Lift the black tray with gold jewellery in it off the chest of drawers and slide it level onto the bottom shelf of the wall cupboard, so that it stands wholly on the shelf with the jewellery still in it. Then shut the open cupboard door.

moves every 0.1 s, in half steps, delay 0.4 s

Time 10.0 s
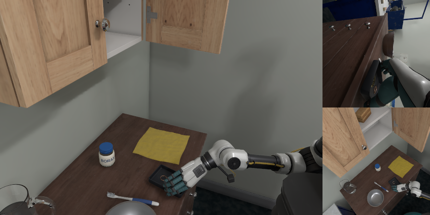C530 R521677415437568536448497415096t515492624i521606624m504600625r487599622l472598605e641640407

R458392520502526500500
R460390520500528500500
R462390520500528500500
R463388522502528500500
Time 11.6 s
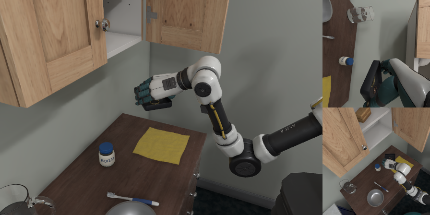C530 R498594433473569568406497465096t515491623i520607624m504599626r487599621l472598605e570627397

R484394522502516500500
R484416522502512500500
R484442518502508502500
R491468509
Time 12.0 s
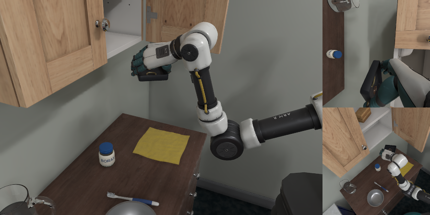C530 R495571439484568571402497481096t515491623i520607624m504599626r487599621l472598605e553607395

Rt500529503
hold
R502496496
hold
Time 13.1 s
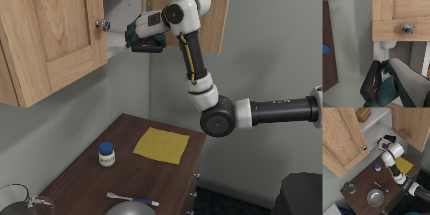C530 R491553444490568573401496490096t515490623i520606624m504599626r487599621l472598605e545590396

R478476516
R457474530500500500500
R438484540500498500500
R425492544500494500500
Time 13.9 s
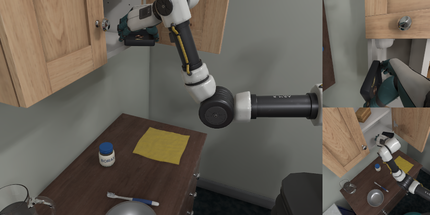C530 R483549450490568572401497490096t515490623i520606624m504599626r487599621l472598605e543582399

R443500530502488502500i500483504
R451502525502490502500
R458504522500492500500
R468506515500492500500
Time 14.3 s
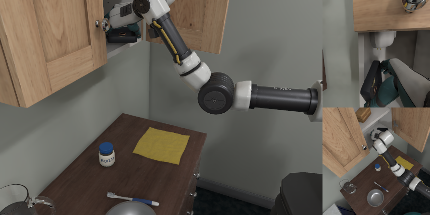C530 R467550459487568572401497485096t514490623i521603624m504599626r487599621l472598605e543573402

R479510510
R490514503502496502500
R498514500
R502508496t502529503i499480504
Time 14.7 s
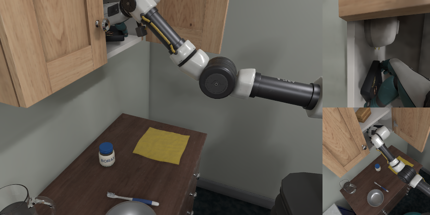C530 R456552465483568571402497479096t514491623i521605624m504599626r487599621l472598605e543561404

hold
hold
hold
Rt501521503i500486503m500491500
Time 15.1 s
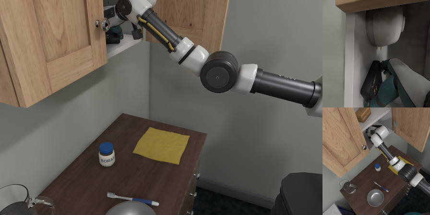C530 R453555467480568570403497476096t514490623i521605624m504599626r487599621l472598605e543560405

Rt500507501i500495501m500497500
Rt500499500i500501500m500501500r500501500l500501500
Rt500496500m500503501r500504500l500503499
Rt500494499i500502500m500504501r500506500l500504498
Rt501488494i501509494m500514494r500515495l500514491
Rt502490494i502511493r500513495
Rt502492494i502510493r500510495
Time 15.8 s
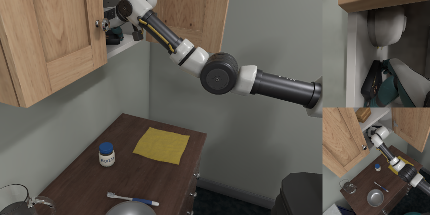C530 R453555467480568570403497476096t515491623i520607623m504601626r487599622l472598605e543560405

Rt502496495i501501499r500504498
Rt502496496i500497502l499501499
Rt501495496i500496503
Rt502494496
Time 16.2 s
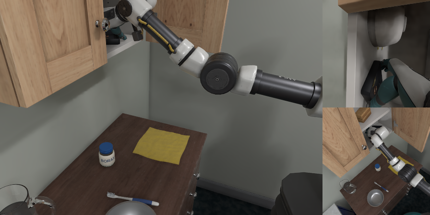C530 R453555467480568570403497476096t514476617i520615619m504612622r487612618l472610599e543560405

Rt501503503
Rt499508506i500499500
Rt498509506
Rt499506503
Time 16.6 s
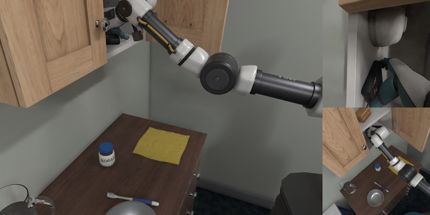C530 R453556467480568570403497476096t516471612i521616618m504615620r487616616l472611597e543560405

Rt502503501
hold
Rt500501500
hold
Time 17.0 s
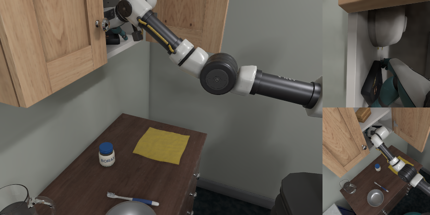C530 R453555467480568570403497476096t515476617i521615619m504615620r487616616l472610598e543561405

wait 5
R504480496
R504466496
R509458495500502504500
R515466495501502506500
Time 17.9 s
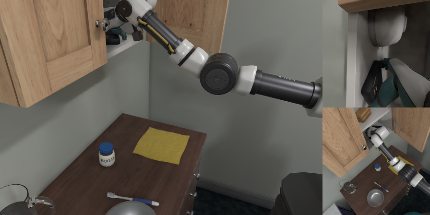C530 R453555467480568571403497476096t515479618i521615619m504615620r487616616l472611598e543561405

R522480498503504510500
R528492501502506516500
R538502500502508522500
R546504501503508526500
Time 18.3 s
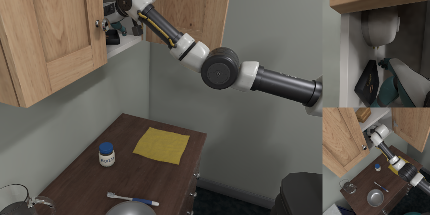C530 R453551467480568570403496476096t515479618i521615619m504615620r487616616l472611598e544556405

R552510499505510533500
R556514500506510537500
R562522501505510545500
R568526503507508549500
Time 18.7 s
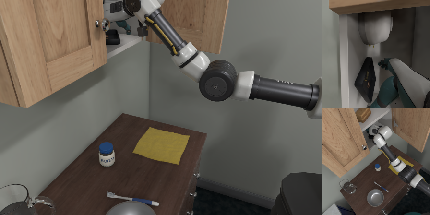C530 R458549467475565572403485480096t515479618i521615619m504615620r487616616l472611598e544569407

R570534503507506551500
R568536503507506547500
R552530499506504535500
R534520498505502525500
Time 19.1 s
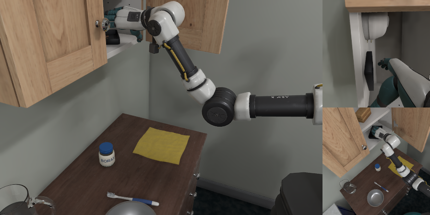C530 R468552468464554576409461485096t515479618i521615619m504615620r487616616l472611597e551593412

R516510498
hold
hold
hold
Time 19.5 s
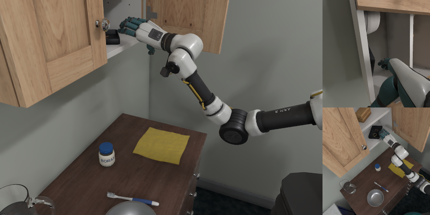C530 R481558469453537580425436486096t515479618i521615619m504615620r487616616l472611597e570615419

R502496496
R508500497502500504500
R518510498501500510500l500501499
R528522501503500514500
